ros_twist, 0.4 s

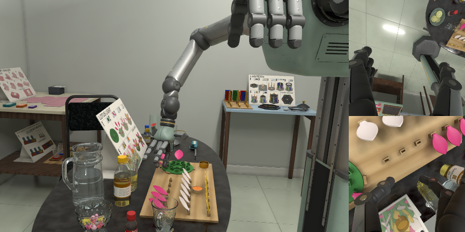R 428 -279 87, 16 31 -94, 49 80 35, 48, tips 0 -34 145, 23 102 129, 0 32 147, -23 102 129. L 376 414 550, 0 0 -100, 0 -100 0, 126, tips 0 76 145, 23 -74 147, 0 -74 147, -23 -74 147. Base. Camera 537 823 530, -14 -97 -22, -99 13 3

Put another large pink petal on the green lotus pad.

right_twist: {linear: {x: 0.026, y: 0.252, z: -0.002}, angular: {x: 0.03, y: 0.00, z: -0.56}}
right_gripper: {position: 0.049}
right_thumb: {thumb_x: 0.000, thumb_y: 0.000, thumb_z: 0.000}
right_index: {index_x: 0.000, index_y: 0.000, index_z: 0.000}
right_middle: {middle_x: 0.000, middle_y: 0.000, middle_z: 0.000}
right_ring: {ring_x: 0.000, ring_y: 0.000, ring_z: 0.000}
left_twist: {linear: {x: 0.000, y: 0.002, z: -0.001}, angular: {x: 0.00, y: 0.00, z: 0.00}}
left_gripper: {position: 0.126}
left_thumb: {thumb_x: 0.000, thumb_y: 0.000, thumb_z: 0.000}
left_index: {index_x: 0.000, index_y: 0.000, index_z: 0.000}
left_middle: {middle_x: 0.000, middle_y: 0.000, middle_z: 0.000}
left_ring: {ring_x: 0.000, ring_y: 0.000, ring_z: 0.000}
cmd_vel: {linear: {x: 0.000, y: 0.000}, angular: {z: 0.000}}
